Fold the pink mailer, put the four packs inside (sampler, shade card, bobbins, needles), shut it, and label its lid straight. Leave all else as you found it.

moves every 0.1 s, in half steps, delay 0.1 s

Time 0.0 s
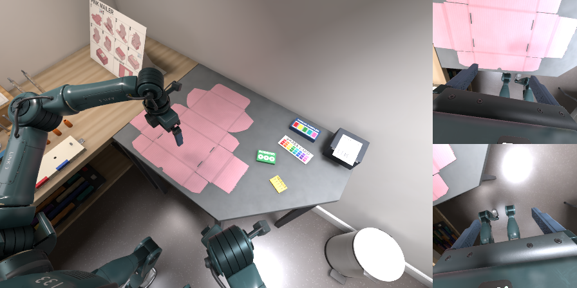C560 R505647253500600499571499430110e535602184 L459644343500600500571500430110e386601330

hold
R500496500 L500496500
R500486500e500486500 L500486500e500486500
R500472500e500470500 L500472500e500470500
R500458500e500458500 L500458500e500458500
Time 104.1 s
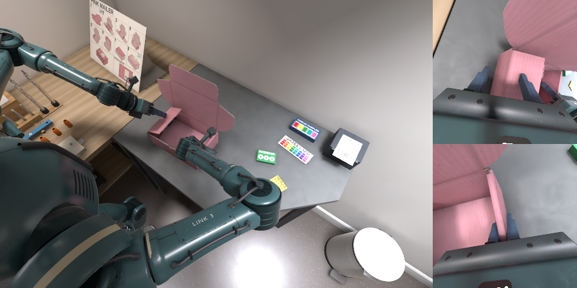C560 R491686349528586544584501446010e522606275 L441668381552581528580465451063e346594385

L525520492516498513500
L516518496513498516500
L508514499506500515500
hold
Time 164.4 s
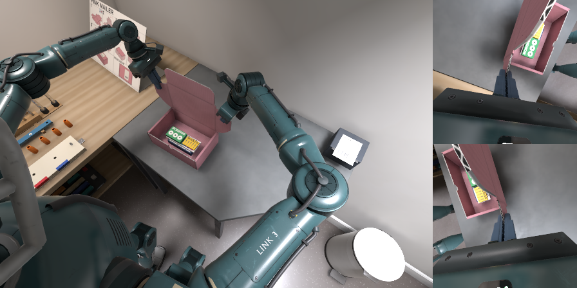C560 R505645358474594522564500577002e543585274 L445645395531594486460500408002e376589349

R486506490498552500500 L499504486498448500500e458480494
R484506493498552500500 L501504486500448500500
R484506493498550500500 L501504486500448500500
R485506495498550500500 L503504485498450500500
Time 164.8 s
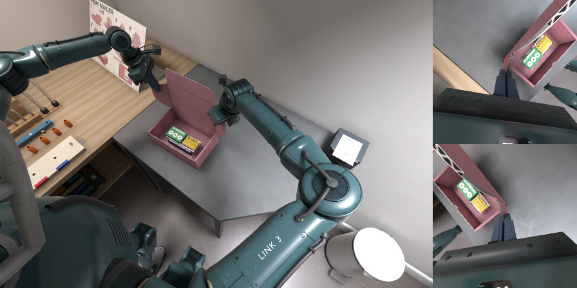C560 R502645356485594532590500544002e544579272 L444645392534594501502500400002e365585347

R483506497496552501500 L503504485498450500500
R483506497496552501500 L505504485500450500500
R484506499496550501500 L506504487500450500500e499474496
R484506501496550501500 L508504486498450500500e506476497
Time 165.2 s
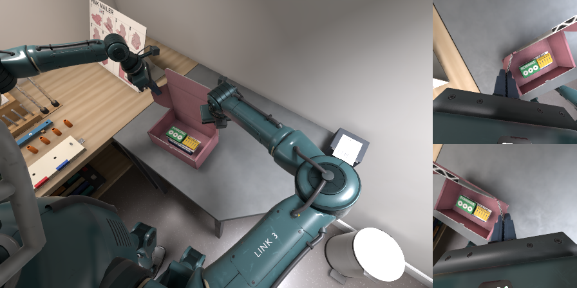C560 R499645355497594535600500508002e541575275 L445645388532594513538500407002e362581346

R482506501496552501500 L508504488498448500500e514478499
R482506503496552501500 L510504490500448500500e518482501
R482506503496550501500 L510504490500450500500
R485506505498548500500 L511504492500450500500
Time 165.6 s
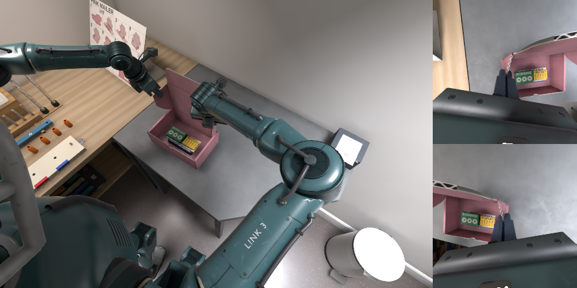C560 R496645355509594534597500475002e536573279 L446645386526594522566500425002e364577346

R484508501502546500500e464492527 L508506490502454498500
R483510497508540497500e466488523 L504508487509460494500
R481518483520524488500 L490516481522476486500
R478526471532508478500 L481524475535492479500
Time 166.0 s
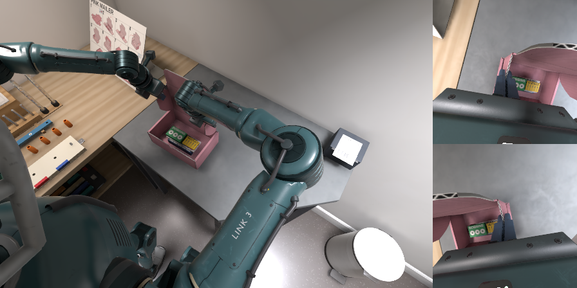C560 R492646355523591534582501443002e528569284 L448646382519592535588500452002e366574345

R479532465538502475500 L476530470540498476500
R482536467540502474500 L476534470540500476500
R484538470540502474500 L481536473540500476500
R487542472540502474500e457552541 L481538475540498476500e474570501
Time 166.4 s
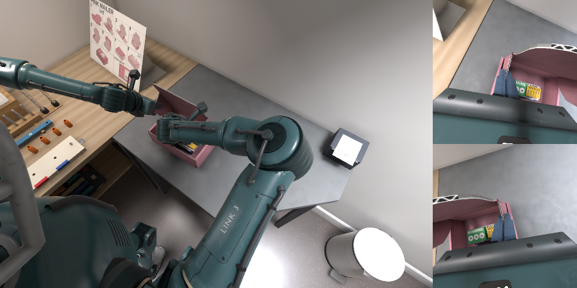C560 R488650349537574556582502442002e523569287 L444650376534574558588497453002e357580344

R487544474540500474500e467584539 L483540477540498476500e486578501
R490544477538500477500e472602534 L486538480538498477500e494578499
R493530485524502485500e479570520 L492524489524498485500
R499512494507502495500e495532505 L498508498
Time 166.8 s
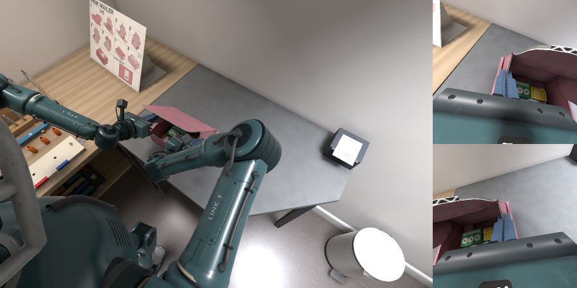C560 R484659343549543576583505444002e514586296 L440659370546543578587495452002e352599344

Re502508500 L500500502500500502500
R502504498
hold
hold
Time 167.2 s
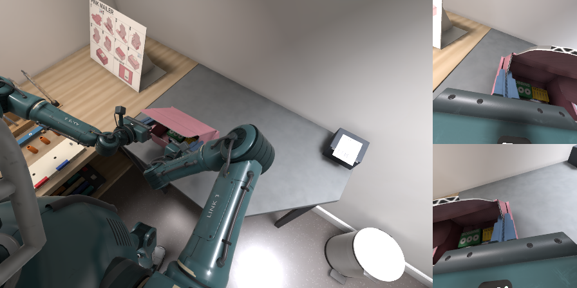C560 R484659343549542576583505444002e515587296 L440659370546542578587495451002e352598344

hold
L500500500498498500532
hold
hold
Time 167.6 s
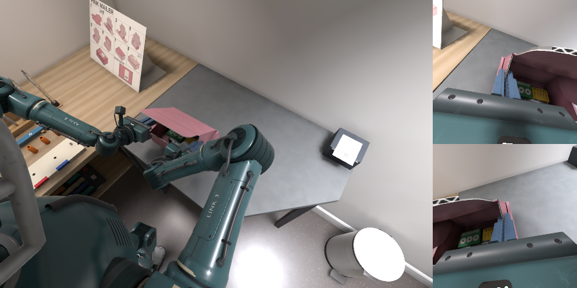C560 R484659343549542576583505444002e515587296 L440659370546542578587495452010e352598344

L502500500500500500500
hold
L500500500
L492492487
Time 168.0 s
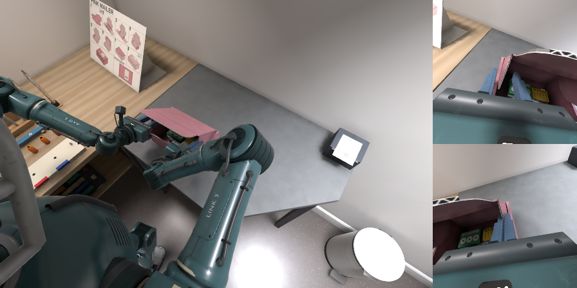C560 R484659343549542576583505444002e515587296 L440659370546542578587495452034e353598344

L476480468e467506486
L466478470501512504504e436500471
L464486494502532512500e406488452
L465492519503548516503e399480437
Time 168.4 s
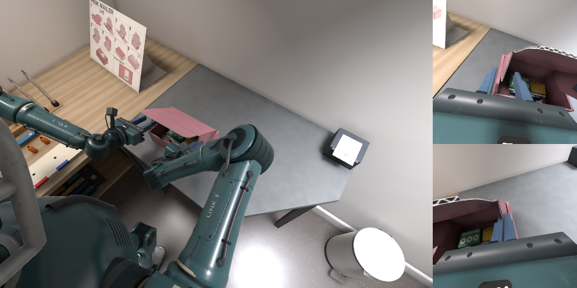C560 R484659343550542576583505444002e515587296 L435656365550543575584497446038e346599341

L465496529501552518500e406480434
L464494527501554518503
L468490524501554518500
L477488517501546516500e480454479
